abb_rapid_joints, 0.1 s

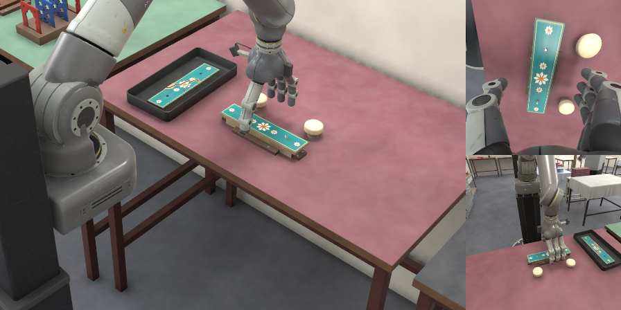R joints -7 47 -6 94 -6 47 -24, 649 21 879, 0 0 -100, 99 15 0, 140, tips 0 -83 177, 30 80 179, 0 79 178, -30 80 178. Torso joints 809. Base. Camera -556 -960 1988, 58 52 -63, 69 -73 3
MoveAbsJ [-6.6,46.6,-6.1,93.7,-5.5,46.8,-23.6], vmax, fine, tool0;
g_MoveTo 139.6;
Set_thumb [0.0,-83.5,176.7];
Set_index [30.3,80.3,178.7];
Set_middle [0.0,79.4,178.5];
Set_ring [-30.3,79.8,178.5];
Set_torso [809.1];
Set_base [0.0,0.0,0.0];

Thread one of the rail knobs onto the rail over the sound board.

MoveAbsJ [-5.2,48.2,-2.3,90.2,-10.3,48.7,-34.9], vmax, fine, tool0;
g_MoveTo 123.9;
Set_thumb [0.0,-75.7,176.1];
Set_index [30.3,70.3,178.2];
Set_middle [0.0,68.7,178.0];
Set_ring [-30.3,69.1,178.4];
